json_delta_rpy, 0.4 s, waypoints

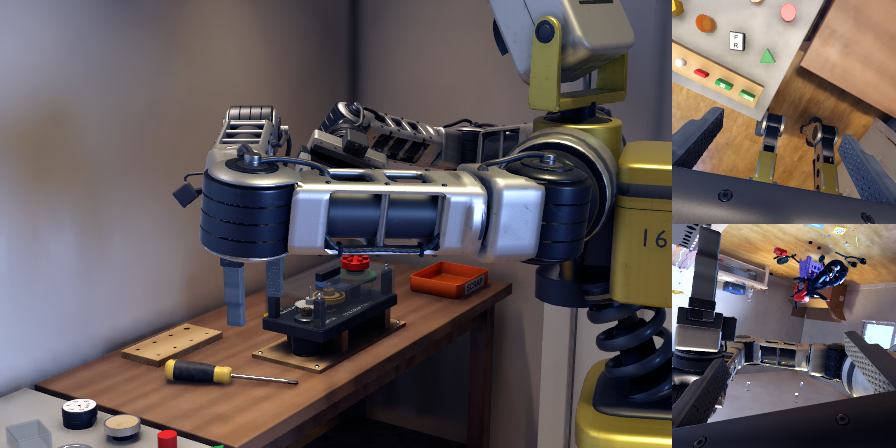R 328 -8 316, -32 90 -30, -83 -42 -36, 110. L 401 130 210, 0 0 -100, 0 -100 0, 110. Base. Camera -78 1241 600, 31 -92 -24, -95 -32 0

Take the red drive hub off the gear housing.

{"right": {"position": {"x": 10.9, "y": -37.5, "z": -78.7}, "rotation": {"roll": -29.8, "pitch": -23.8, "yaw": 26.5}}, "left": {"position": {"x": 0.0, "y": -0.1, "z": 0.0}}, "base": {"forward": -0.1, "left": 0.0, "turn_left": 0.0}}
